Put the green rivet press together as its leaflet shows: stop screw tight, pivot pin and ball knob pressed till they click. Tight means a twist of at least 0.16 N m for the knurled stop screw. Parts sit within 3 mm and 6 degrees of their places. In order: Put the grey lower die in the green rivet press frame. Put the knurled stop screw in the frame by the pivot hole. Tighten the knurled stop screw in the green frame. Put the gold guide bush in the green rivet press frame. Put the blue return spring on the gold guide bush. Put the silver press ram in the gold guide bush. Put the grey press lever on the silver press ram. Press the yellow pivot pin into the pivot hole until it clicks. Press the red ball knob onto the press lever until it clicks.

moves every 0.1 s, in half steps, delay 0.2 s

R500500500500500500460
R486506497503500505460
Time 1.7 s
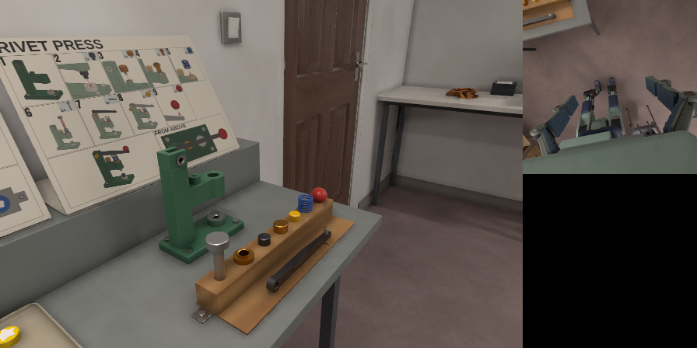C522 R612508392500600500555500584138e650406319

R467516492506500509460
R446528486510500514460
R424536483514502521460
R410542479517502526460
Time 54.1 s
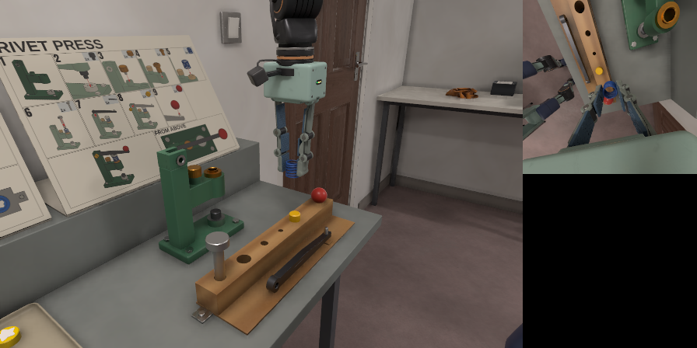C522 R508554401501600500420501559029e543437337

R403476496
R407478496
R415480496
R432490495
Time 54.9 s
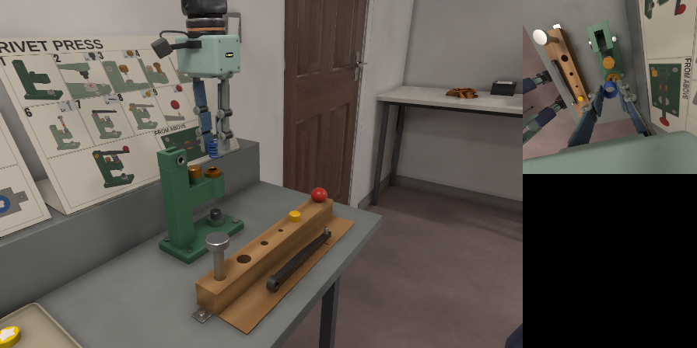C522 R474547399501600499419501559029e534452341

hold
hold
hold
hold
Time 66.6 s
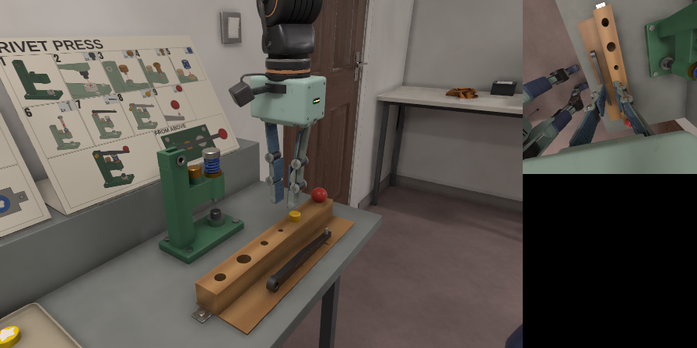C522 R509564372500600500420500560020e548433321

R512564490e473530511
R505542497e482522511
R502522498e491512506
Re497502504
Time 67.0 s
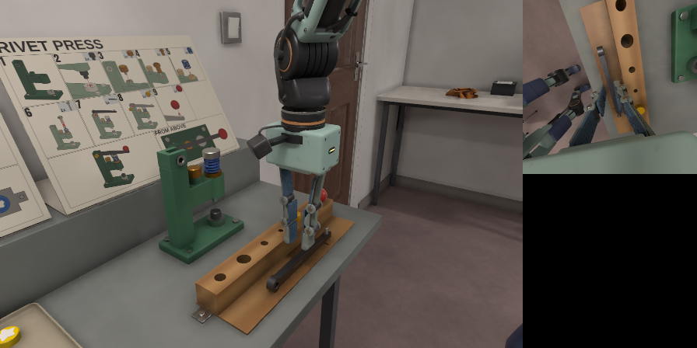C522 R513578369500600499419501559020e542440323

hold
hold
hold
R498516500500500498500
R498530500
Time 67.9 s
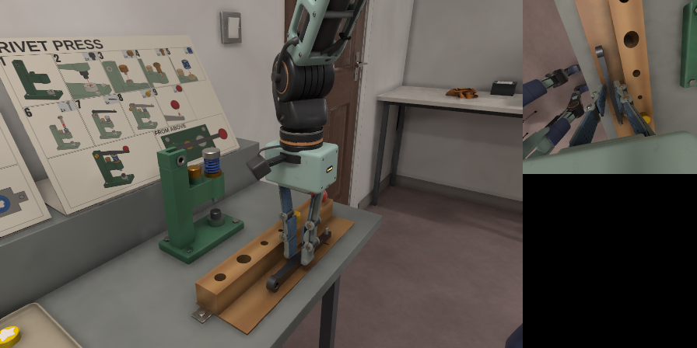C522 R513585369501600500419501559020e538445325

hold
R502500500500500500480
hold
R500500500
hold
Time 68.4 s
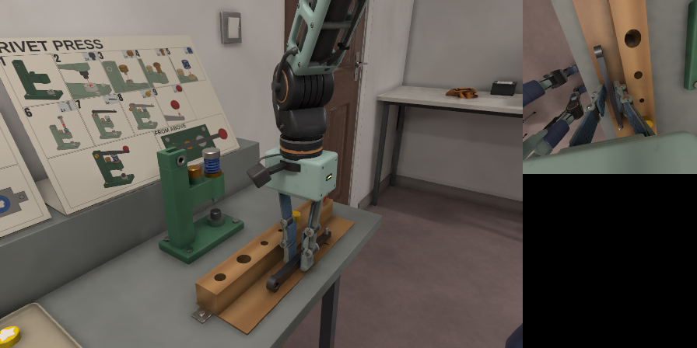C522 R513587369501600500419501559017e538445325

hold
hold
R500478500
R500456500
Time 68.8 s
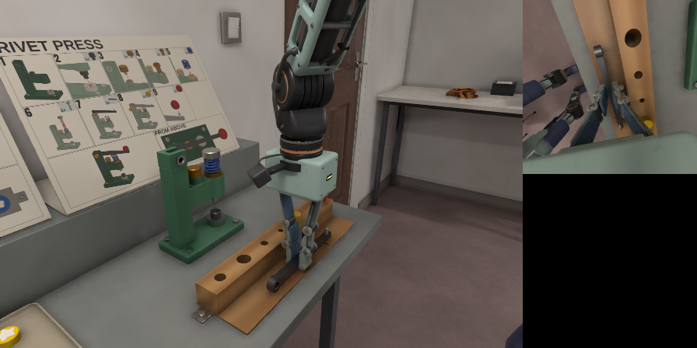C522 R513587369501600499419501559012e538445325

R500430500
R500412502
R496402501
R493402505
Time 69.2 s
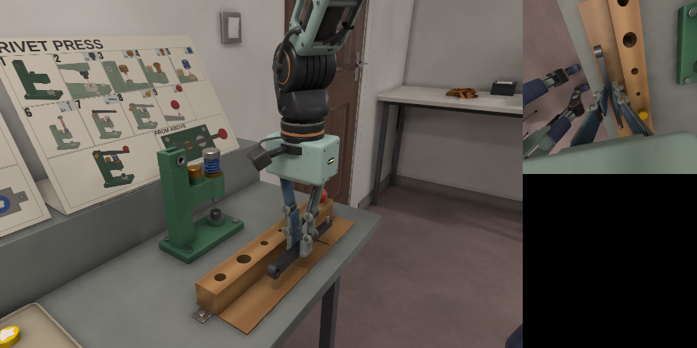C522 R512575369501600500419501559012e545437321

R481402513
R470408521
R455418532e510488510
R443430540e492502519
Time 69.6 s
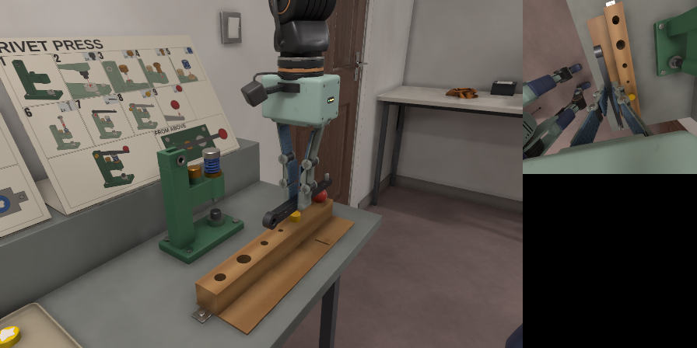C522 R510554371501600500419501559012e554429318

R432442548e477516526
R427456551e465528532
R423466552502502502500e460536537
R420472554e459540543
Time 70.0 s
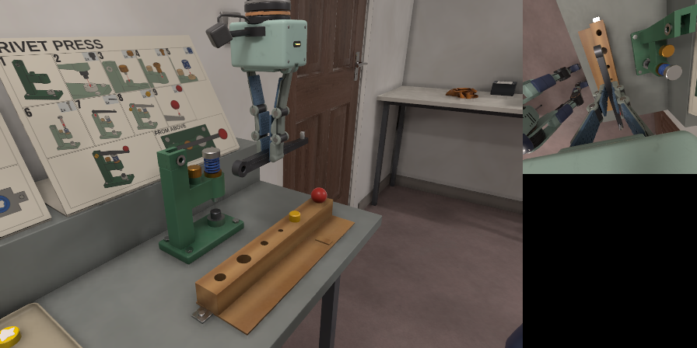C522 R497539380502600500419502559012e549432324

R423474552
R427478549
R444488538
R458498529
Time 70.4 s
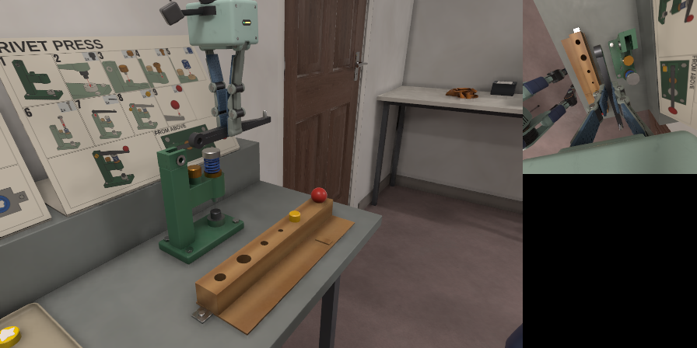C522 R479533391502600500420502560012e539442335

R475514515
R488522508
R495516503
R500502500
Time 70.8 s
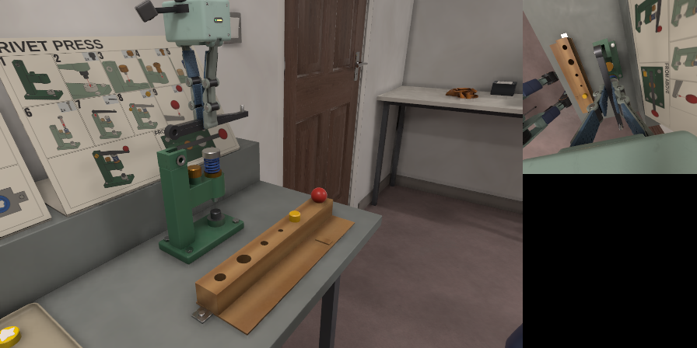C522 R472535397501600500420501560012e536449340

hold
hold
hold
hold
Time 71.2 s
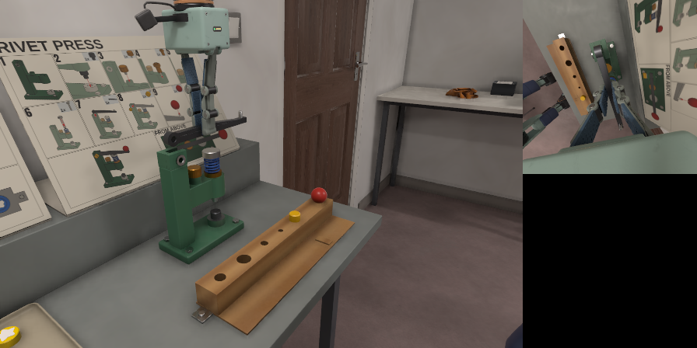C522 R471536397501600500420500560012e535449340

hold
R500502500
R500506502
R500508502502498500500
R500508500
R500510498500500500500
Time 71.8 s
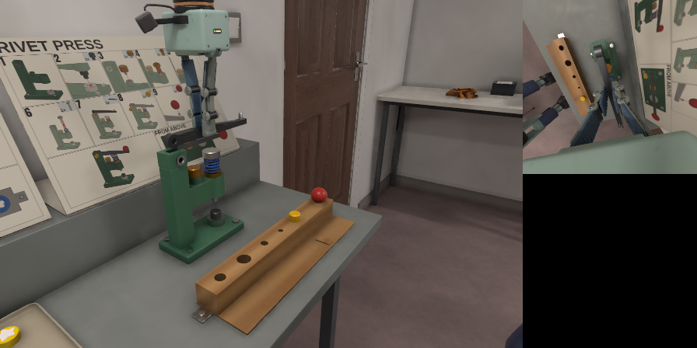C522 R471538397501600501419500559012e535449340

R500510500
R502510502
R502508500
R500508498
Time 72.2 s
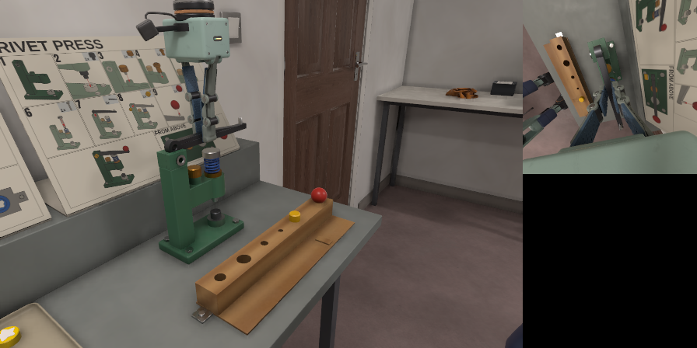C522 R471540397501600500419500559012e535450340

R498508500
R500510500
R500508500
R500508500
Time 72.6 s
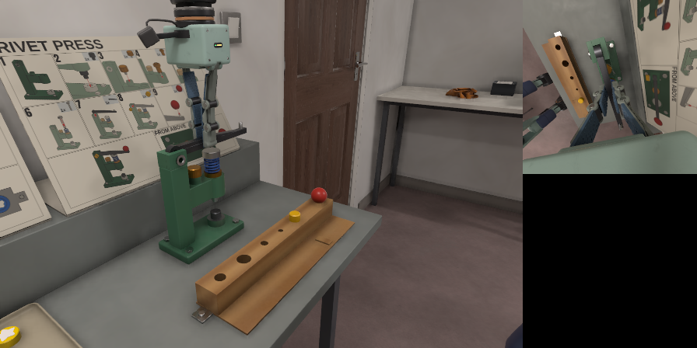C522 R471543397501600500419500559012e534451340

R500510500
R502508500
hold
R500498500
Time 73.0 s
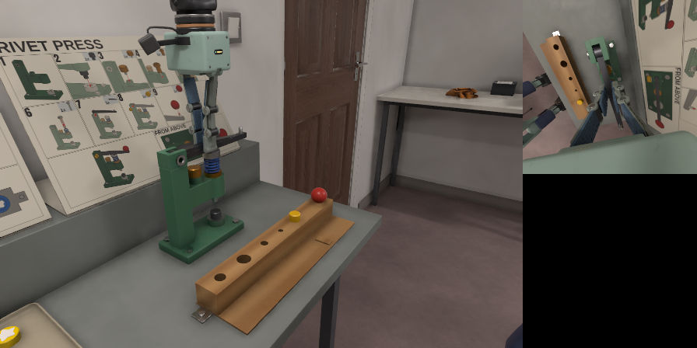C522 R471545397500600500419500559012e534452340

hold
hold
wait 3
R500500500500500500510
hold
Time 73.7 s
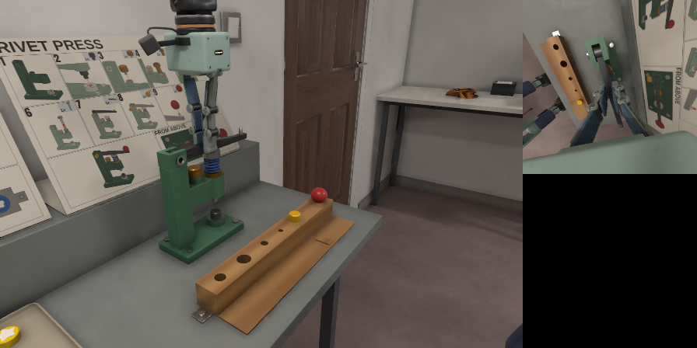C522 R471545397501600500419500559012e534452340

hold
hold
hold
hold
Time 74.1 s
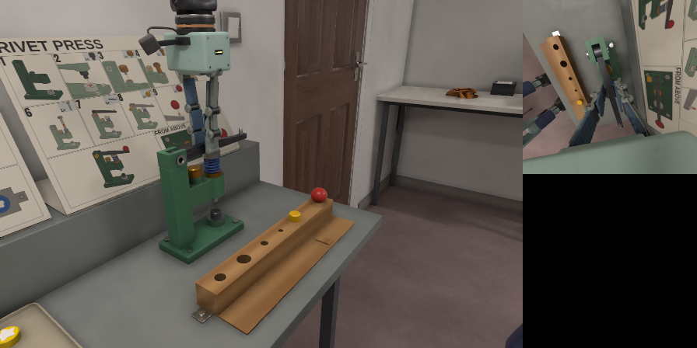C522 R471545397501600500419500559022e534452340

R502480498
R504460499
R513456496
R523468494
R547484487
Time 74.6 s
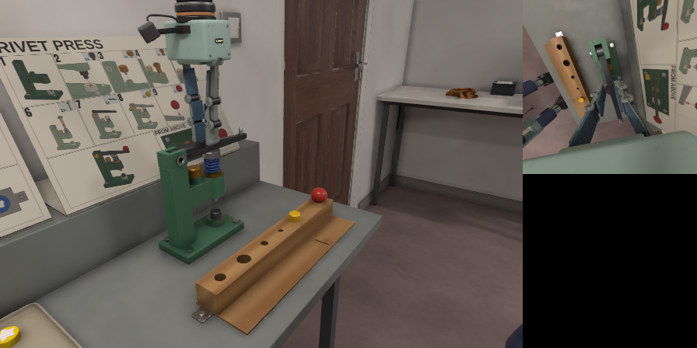C522 R472538397500600500419500559022e535448339

R569496481500500500510
R585510480
R589526482
R582550487
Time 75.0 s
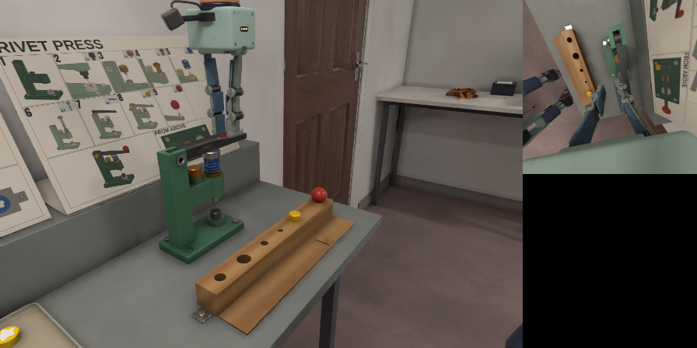C522 R486537393500600501419499559030e543438332

R573568494
R567580499499500496500
R563582502
R553584500
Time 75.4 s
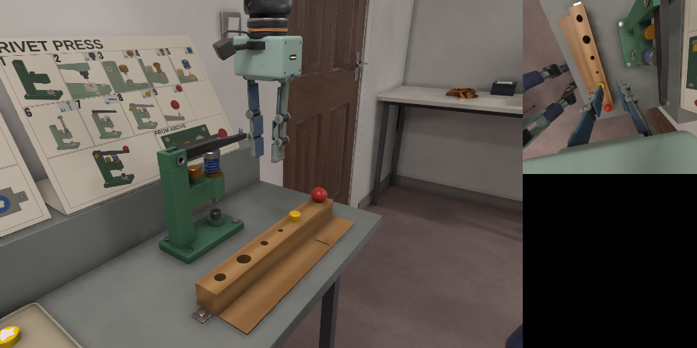C522 R503551392500600500419500559032e545435330

R539580499
R520562500
R508544500e487518516
R502522500e494508509
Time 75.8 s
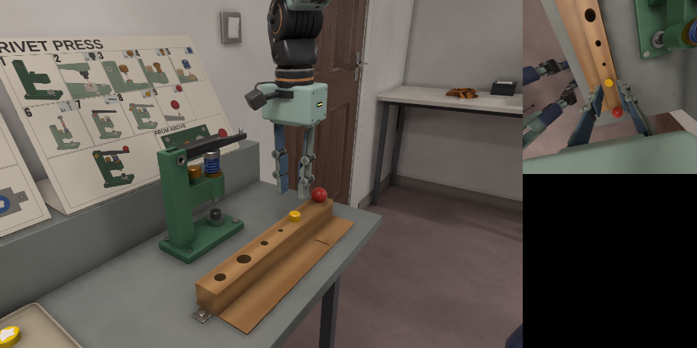C522 R512568392501600500419501559032e541440333

Re498502502
hold
hold
hold
R500514500
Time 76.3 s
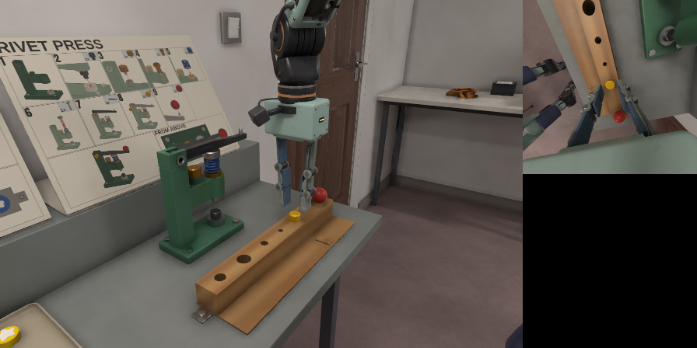C522 R512571392501600500419501559032e540441335

R498528500502502500500
R498532500
R500526500500500502500
R502516502
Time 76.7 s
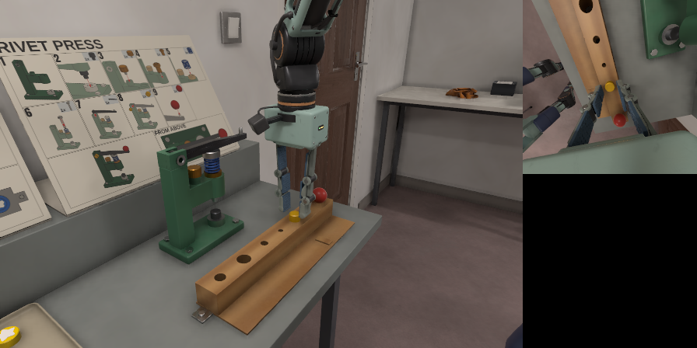C522 R512576392501600501420501560032e538444335

hold
R500500498
R500500498500500500478
R500500500
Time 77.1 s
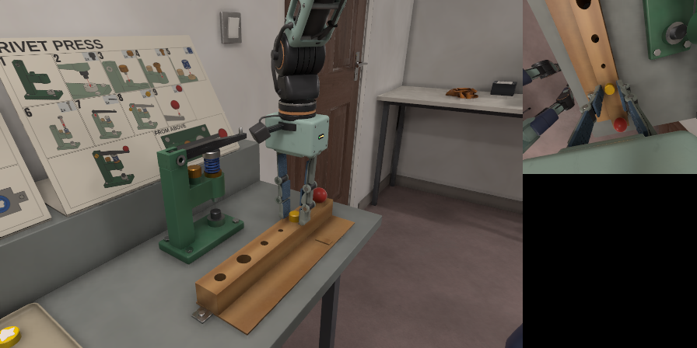C522 R512578392500600500420500560032e538444337

hold
hold
hold
hold
